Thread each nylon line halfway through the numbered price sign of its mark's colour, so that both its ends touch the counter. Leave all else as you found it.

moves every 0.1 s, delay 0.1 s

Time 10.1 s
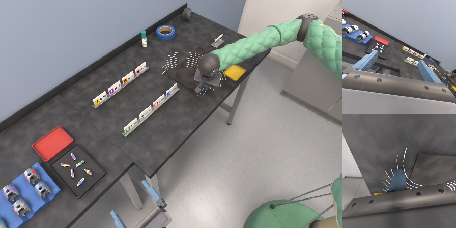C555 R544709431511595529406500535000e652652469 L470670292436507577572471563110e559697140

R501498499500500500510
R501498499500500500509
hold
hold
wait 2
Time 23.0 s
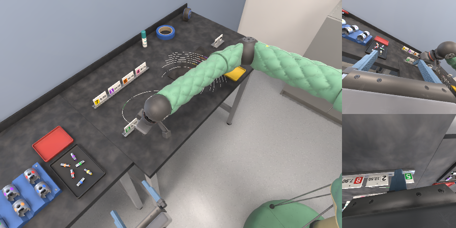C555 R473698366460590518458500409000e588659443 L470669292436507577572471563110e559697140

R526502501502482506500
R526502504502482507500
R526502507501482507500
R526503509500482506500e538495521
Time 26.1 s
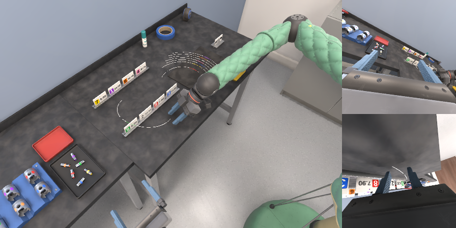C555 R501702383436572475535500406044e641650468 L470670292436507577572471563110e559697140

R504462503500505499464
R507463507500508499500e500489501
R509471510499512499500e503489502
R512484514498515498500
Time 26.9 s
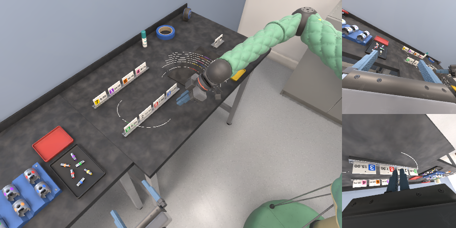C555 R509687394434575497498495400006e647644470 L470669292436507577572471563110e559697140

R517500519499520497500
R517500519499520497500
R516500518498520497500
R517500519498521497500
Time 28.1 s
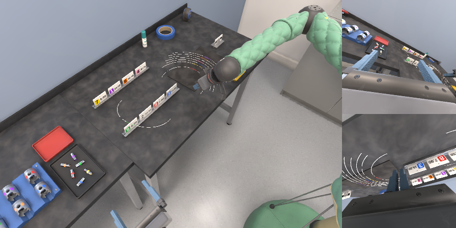C555 R530690418461584539422492438006e654643470 L470670292436507577572471563110e559697140

R519500517498520497500e498498500
R519500517498520497500
R519500517498520498500
R519503517498521497500
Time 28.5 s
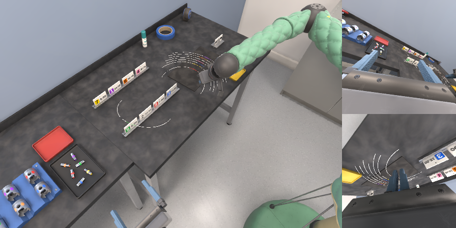C555 R537690425477586545407494463006e655641471 L470669292436507577572471563110e559697140

R519506517499521497500
R519513517498521497500
R518518516498520497500
R517520516498518497500
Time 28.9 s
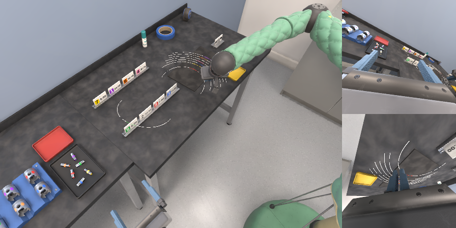C555 R545696433494588546400497492006e657641471 L470670292436507577572471563110e559697140

R515520514499516498500
R512514510499512498500
R509509506499509499500
R504503502
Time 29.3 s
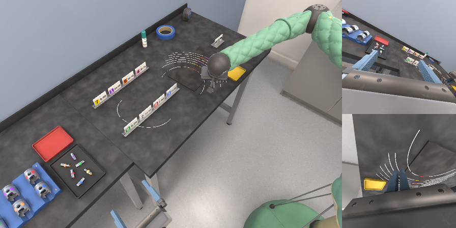C555 R549703438505589545401500511006e659642471 L470669292436507577572471563110e559697140

R502500500
hold
hold
R501502500
R501506500
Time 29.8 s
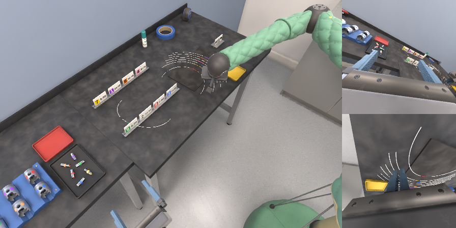C555 R550704438505589545401500511006e659642471 L470669292436507577572471563110e559697140

R501509501
R501509500500499500500
R501507500
R501503499
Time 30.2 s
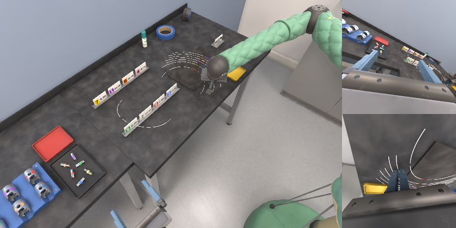C555 R550708438505589545401500511006e659643471 L470670292436507577572471563110e559697140

R501500499
R501499499501500500493
hold
hold
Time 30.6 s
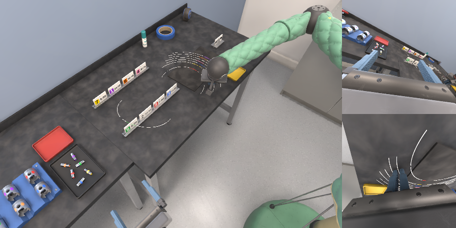C555 R550708438505589545401500511000e659643471 L470669292436507577572471563110e559697140

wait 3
R500496499
R500491500
R497481502500499500500
R493473505
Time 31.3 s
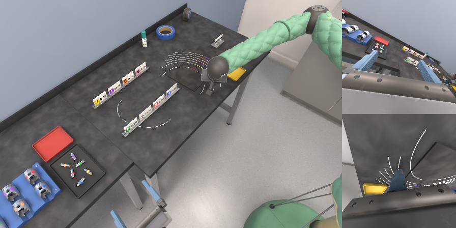C555 R550706439505589545401500511000e659643471 L470670292436507577572471563110e559697140

R487464510500498500500
R482458514500497500500e488495500
R477453518500495500500
R474452521500495500500
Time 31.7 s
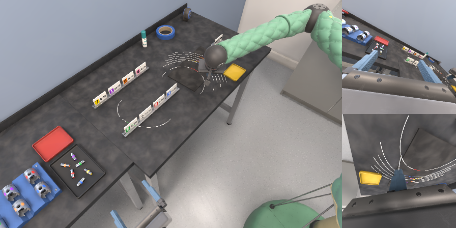C555 R543692444503589545400500507000e656640471 L470669292436507577572471563110e559697140

R473453522500495500500
R472451524500495500500
R471454523501494500500
R468456522501494501500
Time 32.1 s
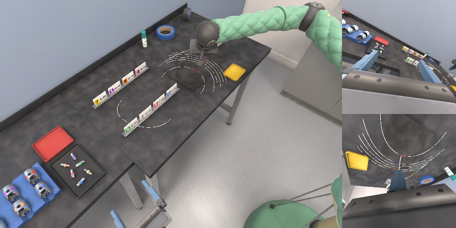C555 R531673453500590545400501499000e649639470 L470670292436507577572471563110e559697140

R464461520501493501500e466498495
R459464519500491500500e460496493
R454469519501490500500
R451472518501490501500
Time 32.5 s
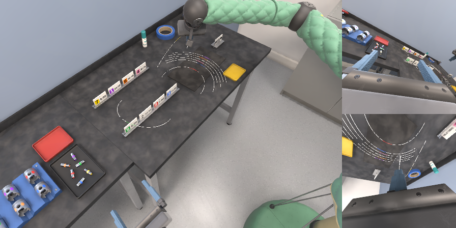C555 R516658462495590544401501488000e635637468 L470670292436507577572471563110e559697140

R448475518501489501500
R448476517501489501500
R448476517501489501500e453494484
R448476516501488501500e451491481
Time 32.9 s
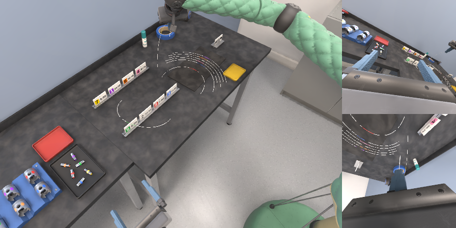C555 R494648469488589543403500474000e618636462 L470670292436507577572471563110e559697140

R449480512501488500500e450493479
R450488505501489500500e453493478
R454501496501490501500
R456508486501491501500
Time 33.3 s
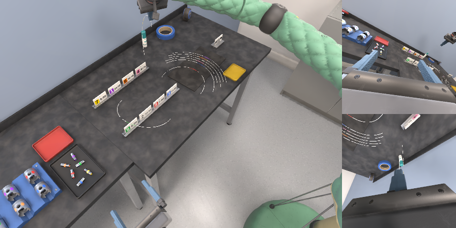C555 R473642474482590541409501459000e602633455 L470670292436507577572471563110e559697140

R459519476501491501500
R461527469501491501500
R462531466500491501500
R462531465500491501500e465513476
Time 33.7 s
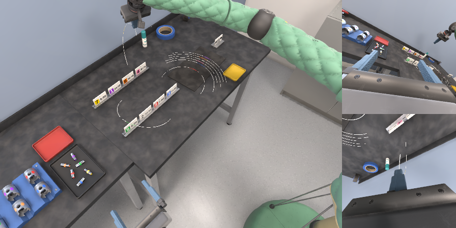C555 R456651464477589539415500448000e590637448 L470669292436507577572471563110e559697140

R462530466500492500500e464511473
R462530465500492501500e464511472
R463530465500492501500
R463531465500491501500
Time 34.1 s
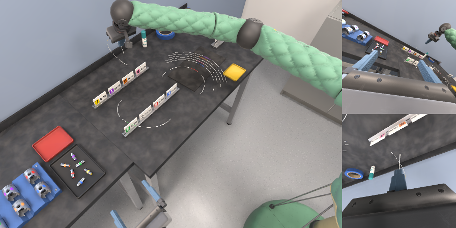C555 R440665450472589535421500438000e579641439 L470670292436507577572471563110e559697140

R463530466501491500500
R463529466501492500500
R463529466500492501500
R463530465500492501500
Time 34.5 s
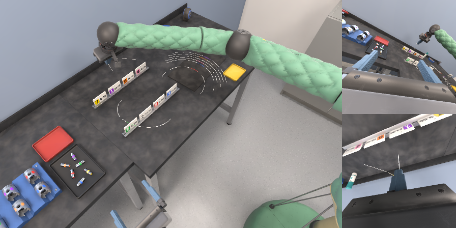C555 R424678436468589532429501429000e566646426 L470670292436507577572471563110e559697140

R467528468500493501500e465509457
R471526469500494500500e467506456
R478521476500496501500
R484517480500497501500
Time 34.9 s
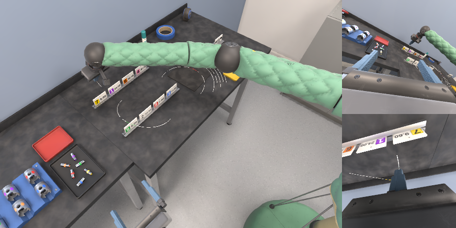C555 R411690423466589529436500423000e557649413 L470670292436507577572471563110e559697140

R492510489
R496505493
R500501497
R501500498
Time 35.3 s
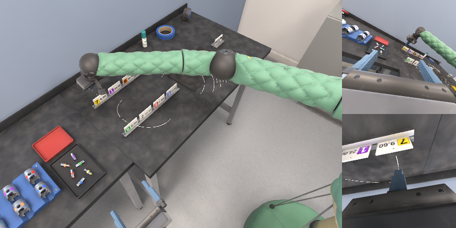C555 R407695419465589528438500422000e554650409 L470669292436507577572471563110e559697140

hold
hold
R504499499
R506499498
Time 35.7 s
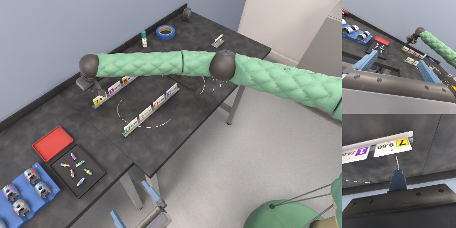C555 R407695419464589528438500422000e555650409 L470670292436507577572471563110e559697140

R507499498
R506498497
R506497497
R505496497
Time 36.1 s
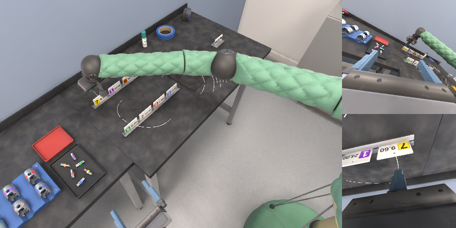C555 R409695418464589528438500422000e556651412 L470669292436507577572471563110e559697140

R504497497500499499500
R505498496499497498500
R505501493497493495500
R505504492495490491500
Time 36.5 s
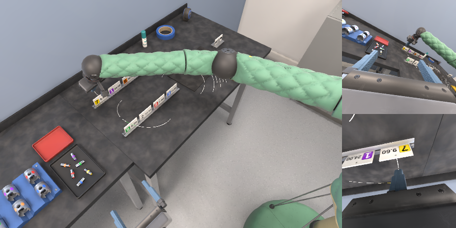C555 R411695416465590526440500420000e557651413 L470670292436507577572471563110e559697140

R505505491494487489500
R506504492493486488500
R506502492493486488500
R506501491494486488500
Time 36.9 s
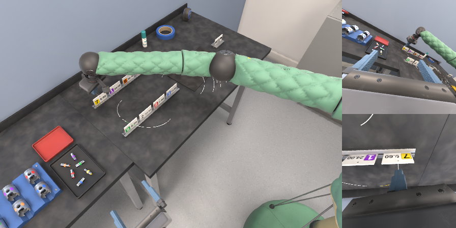C555 R412698413477596513456501410000e552650406 L470670292436507577572471563110e559697140

R507500493495488490500
R506499495496492493500
R505498498498496496500
hold
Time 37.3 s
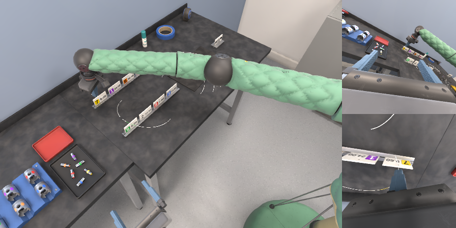C555 R414699411488599504470500405000e548647399 L470670292436507577572471563110e559697140

hold
hold
R502498499500500500510
hold
